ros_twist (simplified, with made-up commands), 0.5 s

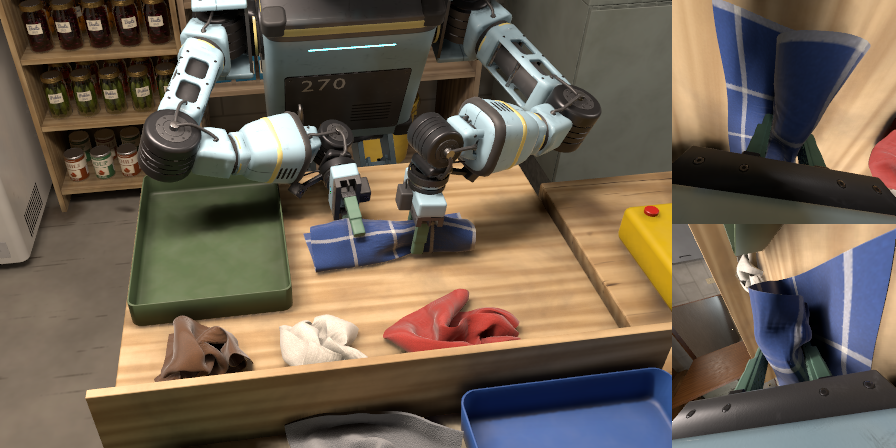R 494 -42 42, 93 9 -36, -36 0 -93, 45. L 492 63 21, -1 -10 -99, 100 0 -1, 32. Base. Camera 1441 -201 832, -78 10 -62, 14 99 -1

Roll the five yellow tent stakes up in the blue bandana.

right_twist: {linear: {x: -0.059, y: -0.010, z: 0.035}, angular: {x: 0.00, y: 0.43, z: 0.00}}
right_gripper: {position: 0.088}
left_twist: {linear: {x: -0.001, y: 0.000, z: 0.000}, angular: {x: 0.00, y: 0.00, z: 0.00}}
left_gripper: {position: 0.025}
cmd_vel: {linear: {x: 0.000, y: 0.000}, angular: {z: 0.000}}
